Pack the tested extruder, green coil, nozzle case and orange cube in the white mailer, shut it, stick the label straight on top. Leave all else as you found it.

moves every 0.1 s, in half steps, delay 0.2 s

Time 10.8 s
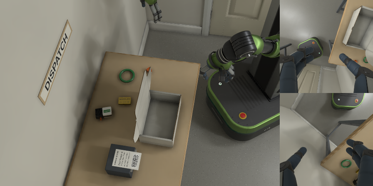C562 R475845542500600500556500417100t500441645i512558647m488558647e561810563 L541817430500600500400500507064t500541646i512461646m488461646e618812466

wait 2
R503504501 L503504501
R503516501e497518499 L503518501e500518500
R503534501e497536499 L503536501e500536500
R503550501e497550499 L503552501e500550500
R500556500e497554499 L503556501e500554500
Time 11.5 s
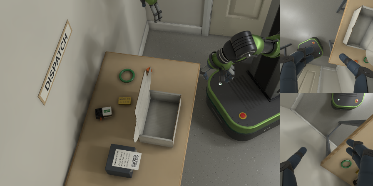C562 R475846543500600500556500417100t500441645i512558647m488558647e561812563 L541819430500600500400500507064t500541646i512461646m488461646e619814466

R500554500e497554499 L503552501e497554499
R500540500e497546499 L503540501e495546498
R503522501
hold
hold
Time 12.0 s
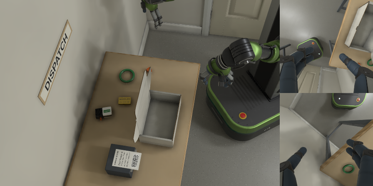C562 R475856542500600500556500417100t500441645i512558647m488558647e561822563 L541829430500600500400500507064t500541646i512461646m488461646e618824466

hold
hold
B500501499
B502504497
B505510494
L501500497 B509517490
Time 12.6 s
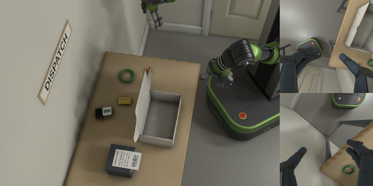C562 R475857543500600500556500417100t500441645i512558647m488558647e562823563 L541830430500600500400500507064t500541646i512461646m488461646e618825465

B512523485
R502498493 B515528481
B518534478
B521539475
B524543472
